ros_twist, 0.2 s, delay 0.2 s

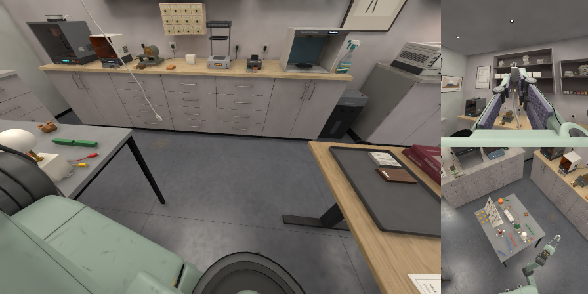R 451 488 792, 68 52 51, 60 -80 0, 13. Base. Camera 233 34 482, 67 31 -67, 41 -91 0

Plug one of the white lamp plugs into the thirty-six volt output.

twist: {linear: {x: 0.000, y: 0.000, z: 0.000}, angular: {x: 0.00, y: 0.00, z: 0.00}}
gripper: {position: 0.000}
cmd_vel: {linear: {x: 0.093, y: -0.009}, angular: {z: 0.11}}
